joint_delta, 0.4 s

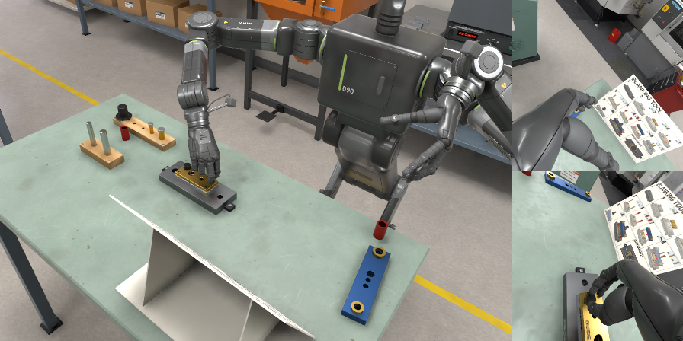R joints 89 66 -101 106 100 -43 -25, 444 -241 78, 0 0 -100, 53 84 0, 11, tips 15 32 124, 23 56 124, 6 61 125, -10 40 66, -22 39 60. L joints 68 59 -25 138 68 -103 144, 405 214 370, 57 -68 -47, -55 -73 40, 96, tips 15 12 123, 21 -106 124, 4 -106 125, -13 -107 122, -28 -104 102. Torso joints 346. Base. Camera 1087 369 816, -63 -45 -63, -61 79 5

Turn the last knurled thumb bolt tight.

R500500500499501497499521t500492500i501514501m500509500r500500500l500500500 B500500500
